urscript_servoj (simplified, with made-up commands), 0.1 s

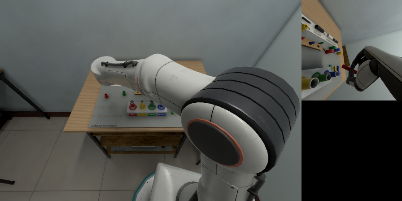R joints -57 13 104 -98 124 41, 437 211 975, -9 -66 -74, 87 -42 27, 0, tips 25 52 154, 26 81 157, 9 64 91, -14 60 81, -31 59 73. Torso joints 374. Camera 14 177 1435, 61 16 -78, 26 -97 0
servoj([-0.9968, 0.2302, 1.8129, -1.7072, 2.1617, 0.7099])
rq_move(255)
set_thumb([0.025, 0.052, 0.154])
set_index([0.026, 0.081, 0.157])
set_middle([0.009, 0.064, 0.091])
set_ring([-0.014, 0.060, 0.081])
set_little([-0.031, 0.059, 0.073])
set_torso([0.374])

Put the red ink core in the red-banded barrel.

servoj([-1.0639, 0.3025, 1.7413, -1.8043, 2.2527, 0.5245])
set_thumb([0.026, 0.058, 0.152])
set_index([0.027, 0.075, 0.154])
set_middle([0.009, 0.064, 0.089])
set_ring([-0.014, 0.061, 0.080])
